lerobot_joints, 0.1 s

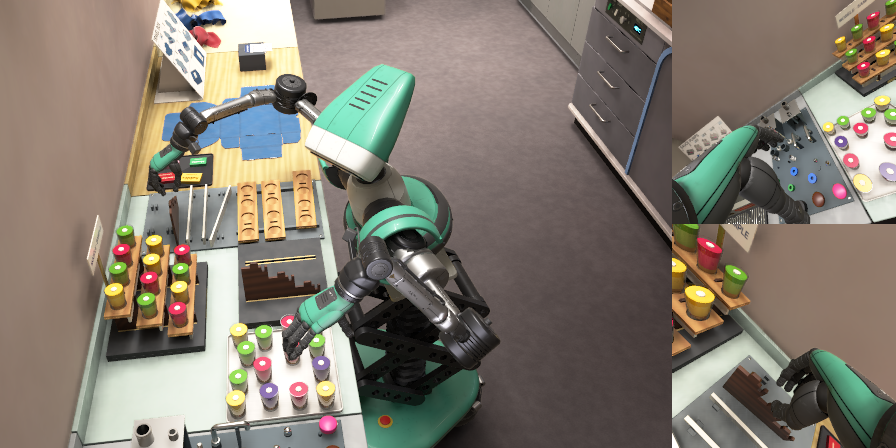R joints 139 67 -114 100 -94 63 -150, 603 -311 155, 0 1 -100, 100 8 0, 20, tips 15 29 124, 21 64 126, 4 64 126, -13 65 122, -27 67 109. L joints -56 77 125 107 99 -105 7, 344 488 312, 0 0 -100, -100 0 0, 96, tips 15 12 123, 21 -106 124, 4 -106 125, -13 -107 122, -28 -104 102. Torso joints 145. Base. Camera 509 1339 1297, -18 -75 -63, -97 25 -2
{"right_j1.pos": 139.1, "right_j2.pos": 66.9, "right_j3.pos": -113.6, "right_j4.pos": 100.0, "right_j5.pos": -93.5, "right_j6.pos": 62.7, "right_j7.pos": -149.7, "right_grip.pos": 21, "right_thumb_x.pos": 15.0, "right_thumb_y.pos": 29.4, "right_thumb_z.pos": 124.4, "right_index_x.pos": 21.1, "right_index_y.pos": 64.3, "right_index_z.pos": 125.7, "right_middle_x.pos": 4.0, "right_middle_y.pos": 64.5, "right_middle_z.pos": 125.5, "right_ring_x.pos": -12.9, "right_ring_y.pos": 64.9, "right_ring_z.pos": 121.8, "right_little_x.pos": -27.1, "right_little_y.pos": 66.6, "right_little_z.pos": 109.4, "left_j1.pos": -56.3, "left_j2.pos": 77.3, "left_j3.pos": 124.8, "left_j4.pos": 107.0, "left_j5.pos": 99.0, "left_j6.pos": -104.9, "left_j7.pos": 6.7, "left_grip.pos": 100, "left_thumb_x.pos": 15.0, "left_thumb_y.pos": 12.0, "left_thumb_z.pos": 123.1, "left_index_x.pos": 21.1, "left_index_y.pos": -105.7, "left_index_z.pos": 124.2, "left_middle_x.pos": 4.0, "left_middle_y.pos": -106.2, "left_middle_z.pos": 125.3, "left_ring_x.pos": -12.6, "left_ring_y.pos": -106.9, "left_ring_z.pos": 121.5, "left_little_x.pos": -28.2, "left_little_y.pos": -104.4, "left_little_z.pos": 102.2, "t1.pos": 144.5, "forward.pos": 0.0, "left.pos": 0.0, "turn_left.pos": 0.0}

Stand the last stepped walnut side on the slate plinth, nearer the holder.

{"right_j1.pos": 138.0, "right_j2.pos": 67.0, "right_j3.pos": -114.1, "right_j4.pos": 100.8, "right_j5.pos": -95.1, "right_j6.pos": 61.9, "right_j7.pos": -148.8, "right_grip.pos": 21, "right_thumb_x.pos": 15.4, "right_thumb_y.pos": 28.8, "right_thumb_z.pos": 124.4, "right_index_x.pos": 21.1, "right_index_y.pos": 64.6, "right_index_z.pos": 124.9, "right_middle_x.pos": 4.0, "right_middle_y.pos": 64.4, "right_middle_z.pos": 125.5, "right_ring_x.pos": -12.9, "right_ring_y.pos": 64.6, "right_ring_z.pos": 121.0, "right_little_x.pos": -27.1, "right_little_y.pos": 66.7, "right_little_z.pos": 109.4, "left_j1.pos": -56.3, "left_j2.pos": 77.3, "left_j3.pos": 124.8, "left_j4.pos": 107.0, "left_j5.pos": 99.0, "left_j6.pos": -104.9, "left_j7.pos": 6.7, "left_grip.pos": 100, "left_thumb_x.pos": 15.0, "left_thumb_y.pos": 12.0, "left_thumb_z.pos": 123.1, "left_index_x.pos": 21.1, "left_index_y.pos": -105.7, "left_index_z.pos": 124.2, "left_middle_x.pos": 4.0, "left_middle_y.pos": -106.2, "left_middle_z.pos": 125.3, "left_ring_x.pos": -12.6, "left_ring_y.pos": -106.9, "left_ring_z.pos": 121.5, "left_little_x.pos": -28.2, "left_little_y.pos": -104.4, "left_little_z.pos": 102.2, "t1.pos": 144.5, "forward.pos": -0.1, "left.pos": 0.0, "turn_left.pos": 0.0}
